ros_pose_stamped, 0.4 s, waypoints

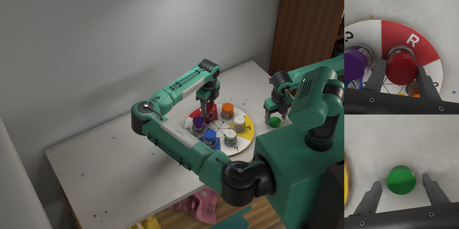R 468 -157 29, 0 0 -100, -1 -100 0, 70. L 618 91 71, 0 -1 -100, 51 -86 0, 50. Base. Camera -598 686 1465, 65 -23 -73, -38 -92 -4
right_pose: {position: {x: 0.4684, y: -0.1566, z: 0.0291}, orientation: {x: -1.000, y: 0.003, z: -0.001, w: 0.001}}
right_gripper: {position: 0.0700}
left_pose: {position: {x: 0.6177, y: 0.0908, z: 0.0711}, orientation: {x: 0.965, y: 0.263, z: -0.001, w: 0.003}}
left_gripper: {position: 0.0498}
base: {forward: 0.0000, left: 0.0000, turn_left: 0.000}

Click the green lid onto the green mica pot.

right_pose: {position: {x: 0.4684, y: -0.1563, z: 0.0169}, orientation: {x: -1.000, y: 0.003, z: -0.002, w: 0.001}}
left_pose: {position: {x: 0.6170, y: 0.0911, z: 0.0528}, orientation: {x: 0.965, y: 0.263, z: -0.001, w: 0.003}}
left_gripper: {position: 0.0388}
